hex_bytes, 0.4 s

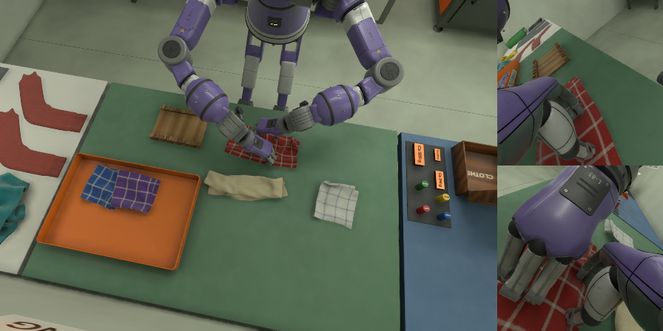R 63 954 432, 0 100 0, 96 0 -27, 49, tips 15 15 124, 21 79 125, 4 79 125, -13 79 122. L 87 953 515, 0 100 0, 96 0 -27, 49, tips 15 -15 125, 21 -78 125, 4 -79 125, -13 -79 122. Base. Camera 971, 2 93 38, 100 -2 0

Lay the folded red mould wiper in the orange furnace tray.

8057F98538008008007E58008008008008008008008008008008008007FF8018458008008007C3800800800800800800800800800800800800800800800
